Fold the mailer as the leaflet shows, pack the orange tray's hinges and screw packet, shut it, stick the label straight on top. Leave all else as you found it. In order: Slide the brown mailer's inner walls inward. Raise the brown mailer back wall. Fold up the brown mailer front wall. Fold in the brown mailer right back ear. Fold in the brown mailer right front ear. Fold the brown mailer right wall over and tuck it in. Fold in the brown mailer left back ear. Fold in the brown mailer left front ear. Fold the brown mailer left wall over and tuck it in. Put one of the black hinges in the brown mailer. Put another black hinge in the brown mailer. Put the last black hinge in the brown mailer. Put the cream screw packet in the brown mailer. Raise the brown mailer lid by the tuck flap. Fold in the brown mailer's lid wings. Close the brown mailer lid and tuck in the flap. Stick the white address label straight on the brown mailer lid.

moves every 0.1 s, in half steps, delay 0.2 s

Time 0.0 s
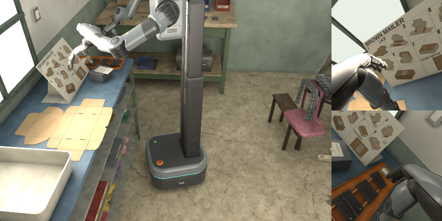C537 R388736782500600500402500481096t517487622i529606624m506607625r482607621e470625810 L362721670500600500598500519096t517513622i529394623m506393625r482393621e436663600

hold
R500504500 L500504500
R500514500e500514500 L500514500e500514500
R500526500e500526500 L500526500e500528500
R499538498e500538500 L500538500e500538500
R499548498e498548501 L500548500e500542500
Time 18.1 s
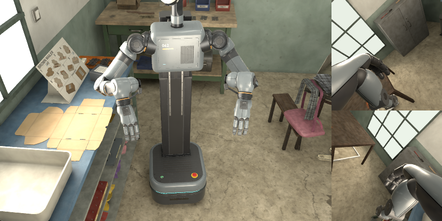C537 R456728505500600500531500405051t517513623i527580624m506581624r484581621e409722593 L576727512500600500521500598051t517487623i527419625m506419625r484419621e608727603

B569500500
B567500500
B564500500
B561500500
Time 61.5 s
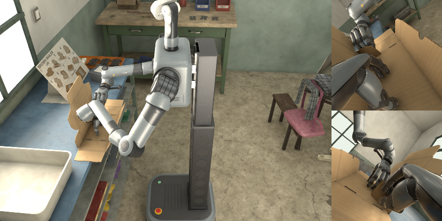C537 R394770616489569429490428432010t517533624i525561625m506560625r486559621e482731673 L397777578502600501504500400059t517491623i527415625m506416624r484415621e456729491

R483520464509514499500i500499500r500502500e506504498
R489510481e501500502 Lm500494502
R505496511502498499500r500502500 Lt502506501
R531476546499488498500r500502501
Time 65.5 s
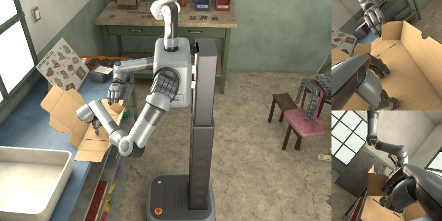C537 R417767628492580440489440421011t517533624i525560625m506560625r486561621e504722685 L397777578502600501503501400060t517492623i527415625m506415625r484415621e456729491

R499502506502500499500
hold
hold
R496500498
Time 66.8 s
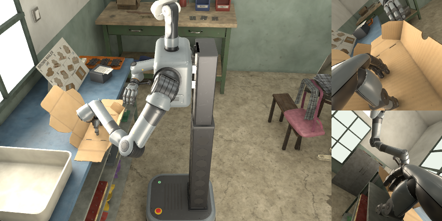C537 R438777637484575436482434427048t517515624i526579624m506579625r485578621e524719681 L397777578502600501503501400060t517491624i527415625m506415625r484415621e456729491

R482592491485498503500
R463570489489498502500
R450530490
R446490491e465502505 Lt502502500
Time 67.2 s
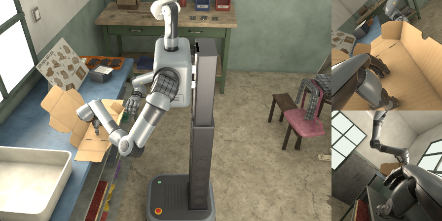C537 R438798636482564425485423438049t517514624i527580624m506580625r485579621e513732672 L397777578502600500503500400060t517492624i527415625m506415624r484415621e456729491

R461456495506500498500e502486521
R483434500511500498500e536474529
R494428502512502497500e547468531 L503528491
R493426500512502497500e541466532
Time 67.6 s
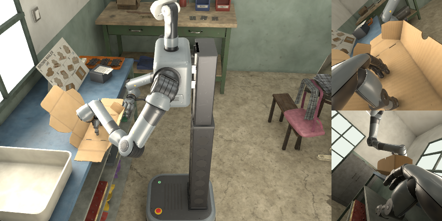C537 R428795634482564425486423438049t517514624i527580624m506580625r485579621e507732673 L397777578502600500503500400060t517492624i527415625m506415624r484415621e456729491

R489424498517500496500
R486424497523500494500 Lt502501500
R479428495526500492500m500502500
R472430495526500492500 Lt502501500
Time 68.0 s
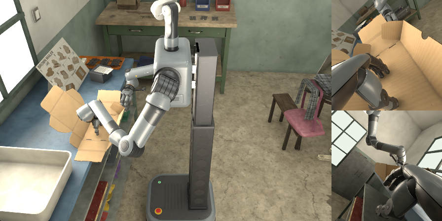C537 R427779634484574434483432428048t517514624i527580624m506578624r485579621e515723681 L396777578502600500504500400060t517492623i527415625m506415624r484415621e456729491

R462436494523500494500e481458540 L506528491
R453442491521502495500m500503500e464462536 Lm500500501
R448450487521502495500
R446454481520500494500 Lt502501501
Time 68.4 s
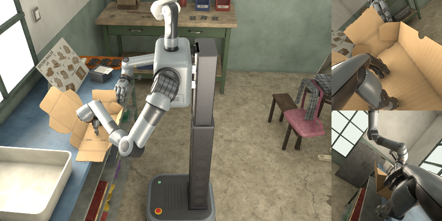C537 R422766634487584448481446418049t517514624i527580624m506579624r485579621e513716688 L396777578502600501504501400059t517491623i527415625m506416624r484415621e456729491

R447458471517500496500
R449466472512500497500 Lt503500501
R465484516506500498500 L505528494m500499501
R485502571m500500501
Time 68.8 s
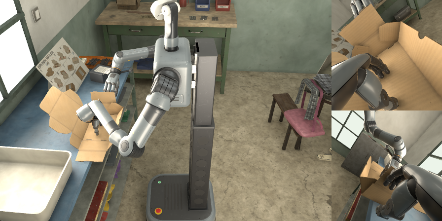C537 R410755629491592462479461410050t517514624i527580624m506580624r485579621e499709694 L396777578502600501504501400059t517491623i527415625m506416625r484415621e456729491

R496510597500500500500
R496512604
R495512603m500499500e500488507
R495510595
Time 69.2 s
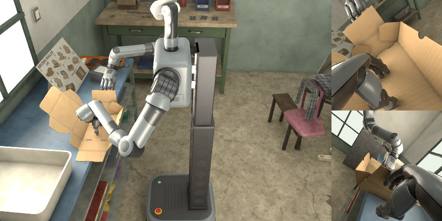C537 R407754642491593464479463410050t517514624i527580624m506580625r484580621e499708695 L396777578502600501504501400059t517491623i527415625m506416625r484415621e456729491

R497506563m500499499
R499504523
hold
R495502496 L506528491m500498501
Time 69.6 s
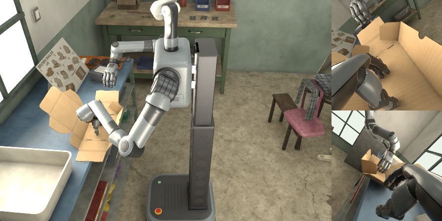C537 R407756661491593463479462410049t517514624i527580624m506579625r484580621e499707696 L396777578502600501504501400059t517492623i527415625m506416625r484415621e456729491

hold
R494502499502502499500t500498500i500502500m500503500r500502500 L507524493t501498501i500502500m500502501r500502500
R482500502503510491500t500492500i501508500m500508500r499508500 L507488493t500492500i499507500m500508500r501508500
R469498504505520479500t500487500i501513500m500513500r499513500 L507444493502498496500t500488500i499511500m500512500r501512500
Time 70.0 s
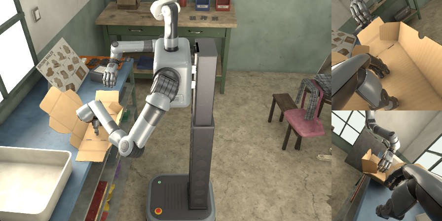C537 R407756661491593464478463410049t517514624i527580624m506579624r484580621e499707696 L396777578502600501504501400059t517491624i527415625m506416625r484415621e456729491

R463496503508526476500t500483500i501516500m500516500r499515500 L503426493506490501500i499511500m500511500r501511500
R465496505508528476500t500482499i502516500m500518500r499516500 L507442493508480502500t500497500i499506500m500506500r500505500
R466496506506528477500t500485498i501513499m500515500r499514500 L512462489510470500500t500497500i500503500r500502500
R464496507509528477500r499510499 L515476490513466501500t500497499i500504499m500502499
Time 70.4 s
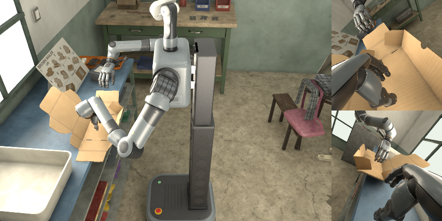C537 R401756662499595468463470412074t517502624i528593625m506592625r483592621e495705697 L397767577503600502507502400038t517481624i526425625m506426625r485426621e456727488

R464498507509528477500i500503499 L513482491513466501500t501486497i499509498m500505498
R465500505506528477500r500502500 L512482489513466501500t500499500i500501500m500501500
R468502502504526478500 L514484488513466501500i500497501m500498501e565524499
R471504500498524479500 L514484488511466502500m500497501
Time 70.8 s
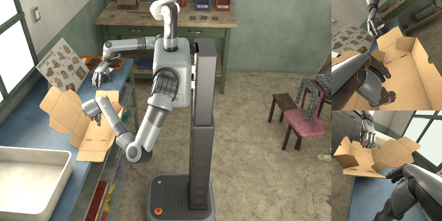C537 R393755664512595472438485423096t517487622i529606624m506607625r482607621e486701698 L400760575500599512534512407024t517473622i525434624m506431624r485428621e469731483

R474508498488522482500 L515482490512464504500
R478514496479522483500 L518484490512464504500
R481516493474522486500 L523490491511466502500
R482518491474520486500 L530494491511466502500
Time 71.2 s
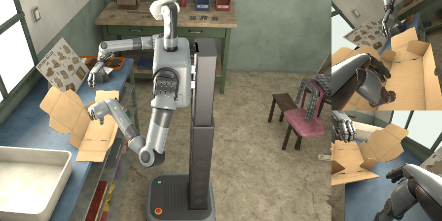C537 R387756664521592467425493434096t517487622i529606623m506607625r482607621e482702696 L403757573494598520554520418032t517477624i526429625m506429625r485428621e481735484

R482516491474520486500 L538500491511466502500
R483516490474522486500 L543504492511466502500
R484518491474522486500 L548506492511464502500
R484518491473520485500 L549506494511464502500
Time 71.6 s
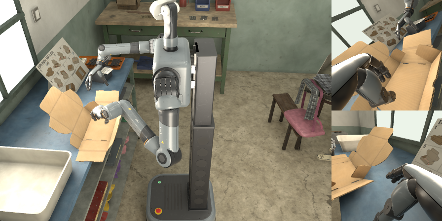C537 R383759661524580445414491449096t517487622i529606623m506607625r482607621e478708693 L409755571487596526573527438032t517477624i526429625m506428625r485428621e500739489

R484518491473520485500 L547506495511466502500
R483518490474522486500e493516486 L547508495511466502500
R483518490474522486500 L548508492512466504500
R485518486474520486500 L546508493511466502500e608440577
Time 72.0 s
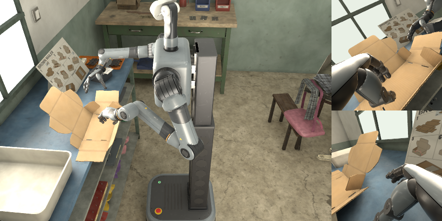C537 R380762659522564426407492465096t517487622i529606623m506607625r482607621e475713688 L419756570478593530587533463032t517478624i526429625m506428625r485428621e525738501

R489516459479514490500 L535516495508470502500e577448564
R490512435484508494500 L521526498508478502500e548462545
R494506448 L500538500506488501500e509492513
R498502479497502499500 L483548500e476522482
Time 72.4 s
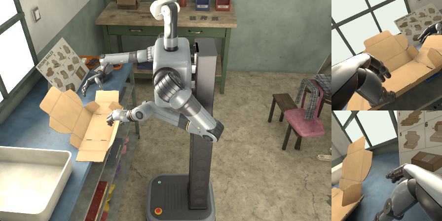C537 R376766651516545412402496480096t517487622i529606623m506607625r482607621e474719684 L429758569467589531592537491032t517478624i526429625m506428625r485428621e550724519

R501502497 L472550502e461534471
L471546503e459532475
L481528501e474518486
Le492506496
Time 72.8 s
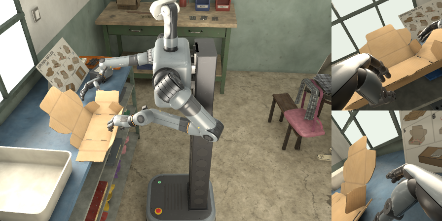C537 R375766646515543411402497482096t517487622i529606623m506607625r482607621e475720683 L425768569466589531593537495032t517478624i526429625m506428625r485428621e543730514

hold
hold
L500500500
hold
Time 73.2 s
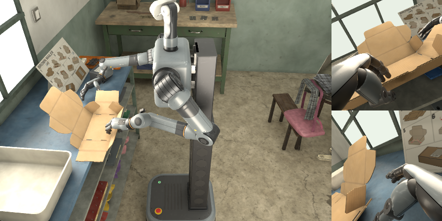C537 R375766646515543411402497482096t517487622i529606623m506607625r482607621e475720683 L423771569466589531593537494032t517478624i526429625m506428625r485428621e542731514

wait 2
R503500501
hold
R500500500
hold
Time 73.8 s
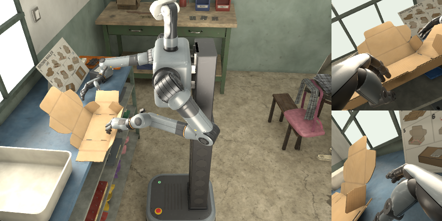C537 R376766647515543411402497482096t517487622i529606623m506607625r482607621e475720683 L423771569466589531593537494032t517478624i526429625m506428625r485428621e542731514

hold
Re504518485
Re507532471
Re506534467
Re504526473
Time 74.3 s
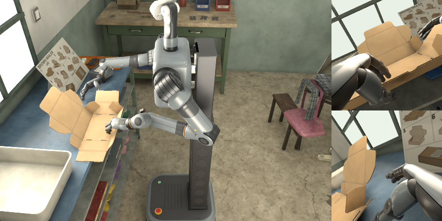C537 R376766647515543411402497482096t517487622i529606623m506607625r482607621e476721682 L423771569466589531593537494032t517478624i526429625m506428625r485428621e542731514

hold
hold
hold
Lt500494500i499506500m500505500r500505500
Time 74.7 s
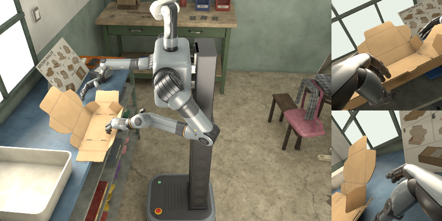C537 R376767646515543411402497482096t517487622i529606623m506607625r482607621e476727677 L423771569466589531593537494032t517478624i526429625m506428625r485428621e542731514

hold
Li499507500m500505500r500505500
Lt500496500i499507500m500506500r500505500
Lt500496500i499507500m500505500r500505500
Lt500496500i499507500m500506500r500505500
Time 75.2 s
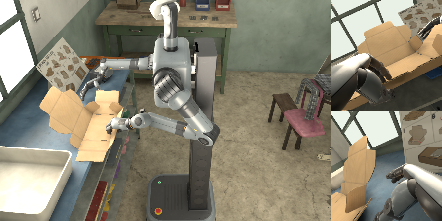C537 R376766646515543411402497482096t517487622i529606623m506607625r482607621e476727677 L423771569466589531593537494022t517472624i525435625m506433625r486433621e542731514

Lt500496500i499507499m500506500r500505500
Lt500496500i499507499m500506500r500505500
Lt500496500m500506500r500505500
Lt500495500i500503500m500506500r500505500
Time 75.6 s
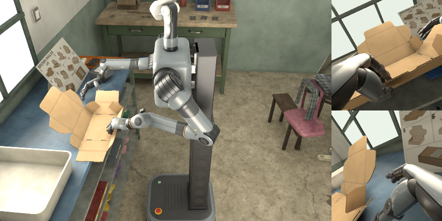C537 R376766647515543411402497482096t517487622i529606623m506607625r482607621e476727677 L423771569466589531593537494009t517468624i524443625m506440625r486439621e542731514

Lt500495500i500499500m500505500r500505500
Lt500496499i500503499m500502499r501508500
Lt502484494i499510496m500504497r501507500
Lt503474488i499515493m500507495r500505498
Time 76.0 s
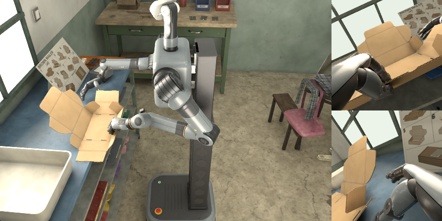C537 R376766647515543411402497482096t517487622i529606623m506607625r482607621e476727677 L423771569466589531593537494001t517464624i524447625m506446626r487445621e542731514

Lt504470485i499515492m500508495r501507497
Lt504470486i499516493m500509496
Lm500508496r500506497
hold
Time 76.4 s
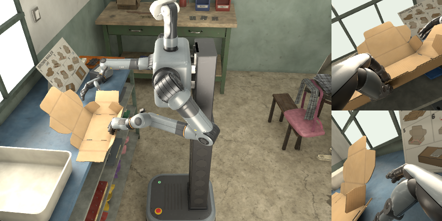C537 R376767647515543411402497482096t517487622i529606623m506607625r482607621e476727677 L423771569466589531592538494000t517463623i524449624m506447624r487447622e542731514

hold
R498500482498498497500
R495500467494496492500
R493498464491496480500
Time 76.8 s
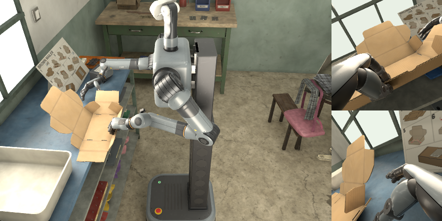C537 R376766647515543411402497482096t517487622i529606623m506607625r482607621e476727677 L423771569466589531592538494000t517463623i524449624m506448624r487448621e542731514

R494496470489496469500
R495492475489496466500
R493492476489496466500
R493494476489496466500
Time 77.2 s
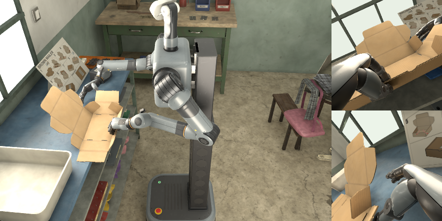C537 R375766640523534409403510479096t517487622i529606623m506607625r482607621e472726675 L423771569466589531592538494000t517463623i524449624m506448624r487448621e542731514

R492494474489496466500
R494492473489496466500
R495492475489498466500 L499500498501498497500
R496494469494502470500 L493498500500498486500
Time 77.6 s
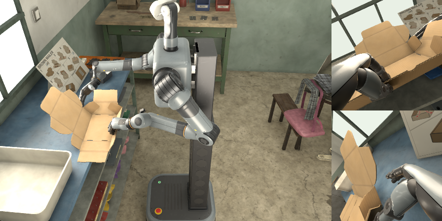C537 R374764634533519408409532474096t517487622i529606623m506607625r482607621e466724674 L423771569466589531593538494000t517463623i524449624m506448624r487448621e542731514

R497494461498506475500t501501500 L487494502500500471500
R498494458499508477500 L484494501497500463500t505470486i499517492m500506497r500504498
R496494459499510477500 L486496500496500462500e426538490
R497494461500510478500 L487496502499500462500e427534499
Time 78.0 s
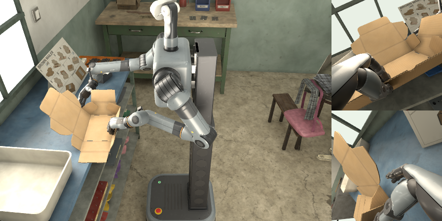C537 R373762627535505407418551472096t517487622i529606623m506607625r482607621e463724672 L422770569475592531596527495000t517463623i524449625m506448624r487449621e536734510

R502492464499508481500 L487498502499500462500e420530499
R516490474499504498500 L484498501499502462500e411526493
R529488485498502518500 L484498501499502462500e405522492
R537486494497502528500 L485500503497502463500e403516493
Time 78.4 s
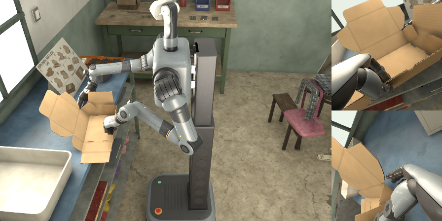C537 R373760618529499404426564477096t517488622i529606623m506607625r482607621e467726673 L420770569505595530600496495000t517463623i524449625m506448624r487450620e515743508

R539486497497500528500 L485498503496500466500e412510495
R525492498498500518500 L489498502497500478500e444504499
L494500499
Rt499501500i500499500
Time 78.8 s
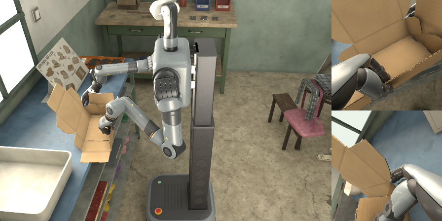C537 R380757616528503404416550477096t517488622i529607623m506607625r482607621e476728675 L418769569528592528596473495000t517463623i524449625m506448624r487449620e500745507

hold
Rt499502500
Rt500502500
Rt500504501i500504499
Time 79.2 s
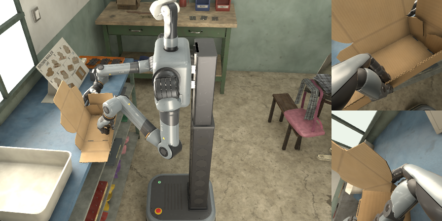C537 R381757616528503404415547477096t517488622i529604624m506607625r482607621e477728675 L417769569530591528595470495000t517463623i524449625m506448624r487449620e498745507

Rt501504501i501505498
hold
Ri500501500
hold
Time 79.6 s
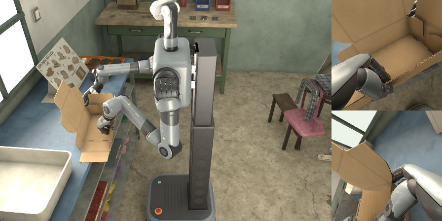C537 R381757616528503404415547477096t517490622i529606623m506607625r482607621e477728675 L417769569530591528595470495000t517463623i524449625m506448624r487449620e498745507

hold
hold
hold
hold
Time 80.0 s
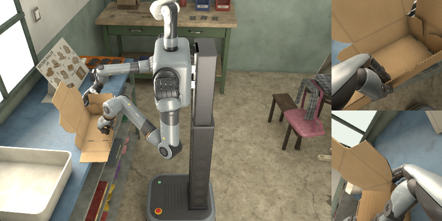C537 R381757616528503404415547477096t517492622i529607623m506607625r482607621e477728675 L417769569530591528595470495000t517463623i524449625m506448624r487449620e498745507

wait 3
Ri500499500
R502500496501498502500
R518494490497492514500
R532490483496490527500 Lt505470486i499518491m500505498r500503499
R537490480499494527500
R534492482505500521500r500499500
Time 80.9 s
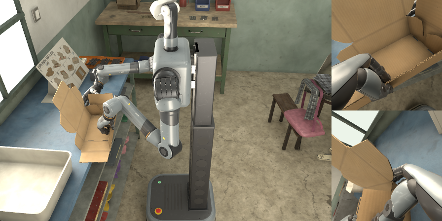C537 R382757615530504405414543474096t518492622i529606623m506607625r482607621e478729675 L417769569530591528595470495000t517463623i524449625m506448624r487449620e498745507

R522500485511514512500i500501500
R513506487515526504500r500498500
R510512486518530502500e553488522
R509514484520532501500i500499500 L499500503
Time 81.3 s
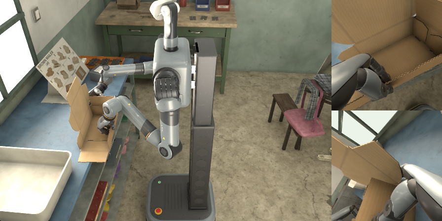C537 R389756612525514404407530480096t518492622i529607623m506607624r482607621e490730676 L417769569530591527595470495000t516463623i524450624m506448624r487448621e498745507

R508518483523530501500r500501500
R505522482527526504500t499501500
R500526483528520505500t498501500 L499500503
R497524485529518507500i500499500
